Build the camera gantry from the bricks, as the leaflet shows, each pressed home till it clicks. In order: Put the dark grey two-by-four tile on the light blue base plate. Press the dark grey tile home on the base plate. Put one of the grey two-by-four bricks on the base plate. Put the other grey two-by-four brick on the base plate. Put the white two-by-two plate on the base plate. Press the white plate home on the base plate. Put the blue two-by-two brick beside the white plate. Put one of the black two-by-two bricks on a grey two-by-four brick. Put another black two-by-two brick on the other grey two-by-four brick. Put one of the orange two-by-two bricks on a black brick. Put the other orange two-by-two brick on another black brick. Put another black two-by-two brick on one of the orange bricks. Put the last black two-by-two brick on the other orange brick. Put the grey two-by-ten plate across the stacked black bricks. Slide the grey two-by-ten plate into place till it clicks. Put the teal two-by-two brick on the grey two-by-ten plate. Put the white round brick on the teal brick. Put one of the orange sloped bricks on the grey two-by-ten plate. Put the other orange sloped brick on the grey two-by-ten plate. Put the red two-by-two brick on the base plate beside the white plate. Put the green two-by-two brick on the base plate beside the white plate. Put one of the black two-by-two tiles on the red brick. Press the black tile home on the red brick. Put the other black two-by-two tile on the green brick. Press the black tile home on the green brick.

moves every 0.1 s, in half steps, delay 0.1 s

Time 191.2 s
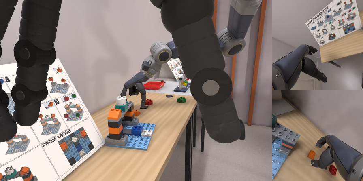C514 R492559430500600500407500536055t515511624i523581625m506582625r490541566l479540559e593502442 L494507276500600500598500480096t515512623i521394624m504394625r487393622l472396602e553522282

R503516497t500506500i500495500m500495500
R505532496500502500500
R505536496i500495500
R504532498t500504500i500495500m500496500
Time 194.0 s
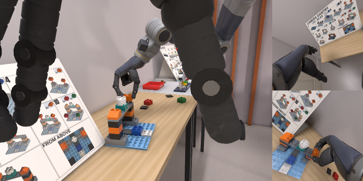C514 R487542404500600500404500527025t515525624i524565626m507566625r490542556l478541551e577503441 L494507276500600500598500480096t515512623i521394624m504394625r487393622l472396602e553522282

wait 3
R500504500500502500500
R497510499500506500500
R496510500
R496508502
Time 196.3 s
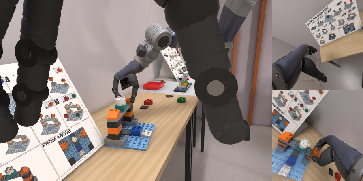C514 R486545404499600500404499529025t516525624i524565625m507565624r489543556l478542551e578505439 L494507276500600500598500480096t515512623i521394624m504394625r487393622l472396602e553522282

R504518500t502527492i498486496m499489496
R504508500t501509498i499495499m500496499
R504500500t500499500i500501500m500501500e496494506
R504498500t500498500i500502500m500502500
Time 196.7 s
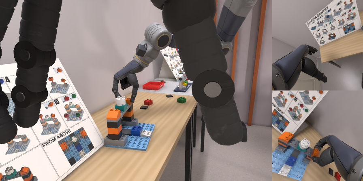C514 R486545404500600500404500529028t516523624i524566626m507567625r489543556l478542551e577504439 L494507276500600500598500480096t515512623i521394624m504394625r487393622l472396602e553522282

R504494500t500497500i500503500m500503500
R504474500t500496500i500504500m500504500
R507456506500502500500t500490500i500512500m500511500r500499502l501498502
R515458533500506500500t500490500i500513500m500512500r500498506l500499503
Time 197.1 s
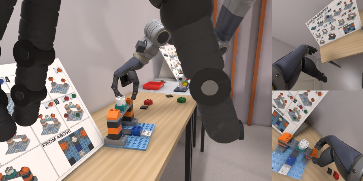C514 R487540404500600500405500530039t516518624i524572626m507573625r489542557l478542552e576503441 L494507276500600500598500480096t515512623i521394624m504394625r487393622l472396602e553522282

R525472565500512500500r500499504l500499504 L502500499
R533496584500516500500t499497500m499504500l500499503e558490516
R537516591500516500500t499500500r500500502l501498504e566490510
R538528593500518500500e567494503
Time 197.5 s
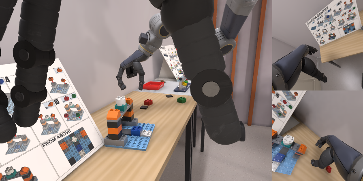C514 R492538419500600500408500538055t515511624i524582626m507582625r490541561l478540556e584501443 L494507276500600500598500480096t515512623i521394624m504394625r487393622l472396602e553522282

R537532591500518500500r500500502l501499503e560494497
R536530589500516500500r500500502e553494496
R536530589500516500500r500500502e547492496
R536534589500518500500r500500502e540492495
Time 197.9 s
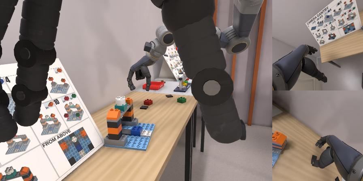C514 R499544439500600500414500550055t515512624i524582626m506582625r490541564l479538559e598500443 L494507276500600500598500480096t515512623i521394624m504394625r487393622l472396602e553522282

R535536587500518500500
R532538580500514500500r500499501
R526538567502512499500
R517536543502510499500
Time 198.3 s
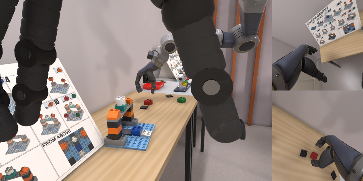C514 R506553458500600499420501560055t515512624i524582626m506582625r490540566l479538559e606499442 L494507276500600500598500480096t515512623i521394624m504394625r487393622l472396602e553522282

R510530517
R504518505
R502506499
hold
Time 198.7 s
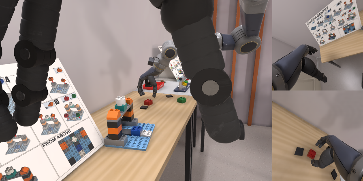C514 R508559462501600500422501563055t515512624i524582626m506582625r490540566l479538559e607500440 L494507276500600500598500480096t515512623i521394624m504394625r487393622l472396602e553522282

R502500499
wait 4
R501498497
hold
R501498497
hold
hold
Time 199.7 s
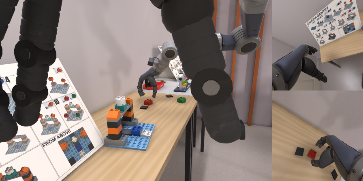C514 R508559462501600500422501563055t515512624i524582626m506582625r490540566l479538559e607500440 L494507276500600500598500480096t515512623i521394624m504394625r487393622l472396602e553522282

R501514497501502502500t500504500i499496499m500496500
R501530497t500505500i499495499
R504536498t500505500i500495500m500495500e496508491
R502532499t500504500i500495500m500496500e496506495
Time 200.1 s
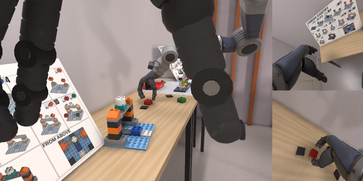C514 R508563462500600500423500563047t515515624i524578625m506578625r490540566l479538559e607502438 L494507276500600500598500480096t515512623i521394624m504394625r487393622l472396602e553522282

R502516499t500504500m500496500
R501504497t500504500i500495500m500496500
Rt500504500i500496500m500496500
R502498499t500504500i500496500m500496500
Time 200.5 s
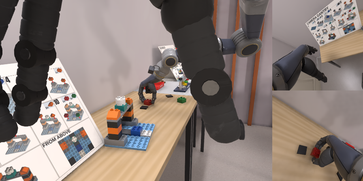C514 R508567462500600500423500563037t515520624i524572625m506573625r490540566l479538559e606503437 L494507276500600500598500480096t515512623i521394624m504394625r487393622l472396602e553522282

Rt500504500i500496500m500496500
Rt500504500i500496500m500496500
Rt500504500i500496500m500496500
R502494499t500499500i500501500m500496500
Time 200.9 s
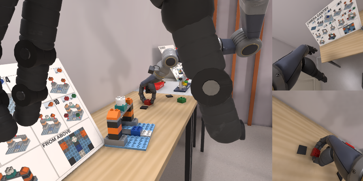C514 R508567462500600500423500563029t515524625i524568625m506569625r490540566l479538559e606503437 L494507276500600500598500480096t515512623i521394624m504394625r487393622l472396602e553522282

R501476497t500507498i499497499m500498499l500501500
R503458492t502521494i499491498m500492497r500501498l500501498
R510450469500498500500t503533488i498485495m500487494r500500497l501500497
R517450440500492500500t504534487i498483494m499485493l501501497e524490500
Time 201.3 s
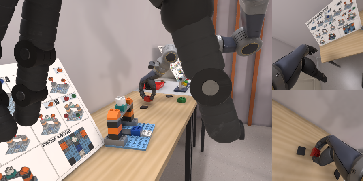C514 R508561461500600500423500563026t515526624i524567625m506568625r490541565l478539558e607502438 L494507276500600500598500480096t515512623i521394624m504394625r487393622l472396602e553522282

R523466415500488500500i498482494m499484493r500500497l501501497e525474513
R527484404500488500500r500500497e519462528
R525496401500488500500l500500498e508458536
R525502401499488498500r500501497l500500498e493460538
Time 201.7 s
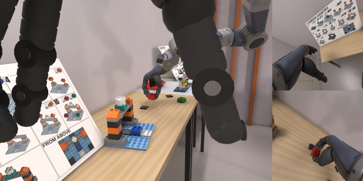C514 R513554442499600501418499557025t515526624i524567625m506567624r490540561l479540555e613497440 L494507276500600500598500480096t515512623i521394624m504394625r487393622l472396602e553522282

R520502399499486498500e476466539
R516502399497486499500r500501497l500501498e459478536
R507502398497486499500e454506514
R496500399500486500500e454534490
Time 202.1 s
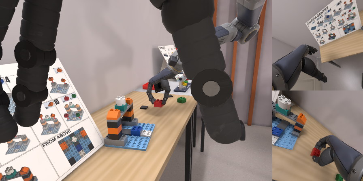C514 R517555420500600500412500548025t515526624i524567625m506567624r490541558l478541552e608490448 L494507276500600500598500480096t515512623i521394624m504394625r487393622l472396602e553522282

R482500398500486500500r500501499l500501499
R474502400500486500500
R465502404500486500500
R459500409500486500500r500501499
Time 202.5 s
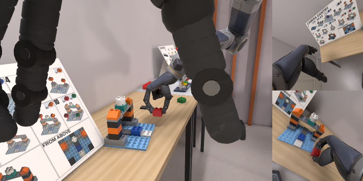C514 R512555398499600500408500538025t515526624i524567625m506567624r490542557l478542551e596500443 L494507276500600500598500480096t515512623i521394624m504394625r487393622l472396602e553522282

R455502411500488500500
R457504410500488500500
R462510416500488500500
R467518427499490503500
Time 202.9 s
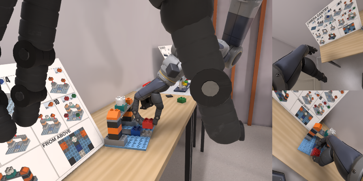C514 R503556378500600500404500529025t515526624i524567625m506567624r490543556l478542551e584512429 L494507276500600500598500480096t515512623i521394624m504394625r487393622l472396602e553522282

R479524453499494503500
R490524478
R496516495
R498506501
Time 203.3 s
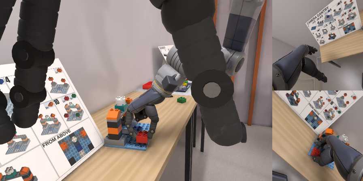C514 R498562369500600500403500525025t515526624i524567625m506567624r490543556l478542551e580518418 L494507276500600500598500480096t515512623i521394624m504394625r487393622l472396602e553522282

hold
R503500501
hold
R503498501500498500500
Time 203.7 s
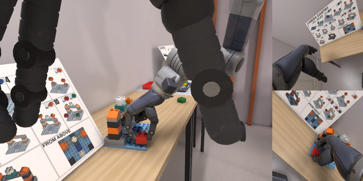C514 R498562369500600500403500526025t515526624i524567625m506567624r490543556l478542551e580518418 L494507276500600500598500480096t515512623i521394624m504394625r487393622l472396602e553522282

hold
hold
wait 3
R501500502
hold
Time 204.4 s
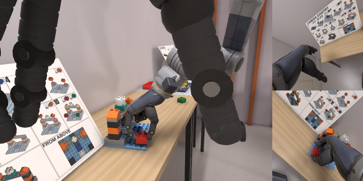C514 R498562369500600500403500525025t515526624i524567625m506567624r490543556l478542551e580517418 L494507276500600500598500480096t515512623i521394624m504394625r487393622l472396602e553522282

R503500501
hold
hold
R499504498500504500500
R496508495501506502500
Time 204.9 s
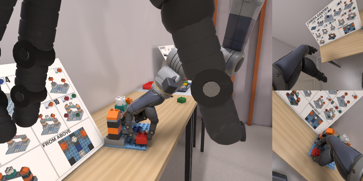C514 R498562369500600500403500525025t515526624i524567625m506567624r490543556l478542551e580517418 L494507276500600500598500480096t515512623i521394624m504394625r487393622l472396602e553522282

R496508495
R499508498
R501504497500500500500
R503502497
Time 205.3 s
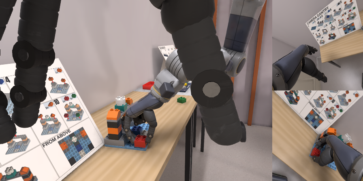C514 R497564368499600500404499527025t515526624i524567625m506567624r490543556l478542551e580518416 L494507276500600500598500480096t515512623i521394624m504394625r487393622l472396602e553522282

R508502499
R510502502
R505502506
R500502509
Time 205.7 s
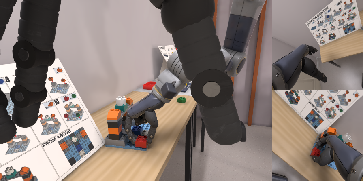C514 R498564368499600500404499527025t515526624i524567625m506567624r490543556l478542551e581518416 L494507276500600500598500480096t515512623i521394624m504394625r487393622l472396602e553522282

R497502503
R496502500
R499502498
R503504497
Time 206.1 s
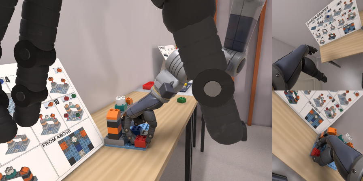C514 R497565368499600500404499527025t515526624i524566625m506567624r490543556l478542551e580518416 L494507276500600500598500480096t515512623i521394624m504394625r487393622l472396602e553522282

R504512498
R504520498
R504518500
hold
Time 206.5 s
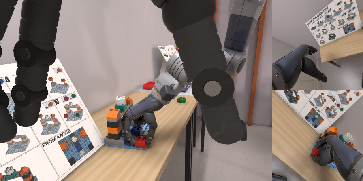C514 R497566368499600500404499527025t515526624i524566625m506567624r490543556l478542551e581518416 L494507276500600500598500480096t515512623i521394624m504394625r487393622l472396602e553522282

hold
hold
R504506498t502517496i499491498m500492498
R504498498t500501500i500499500m500499500
R504498498t500499500i500501500m500501500
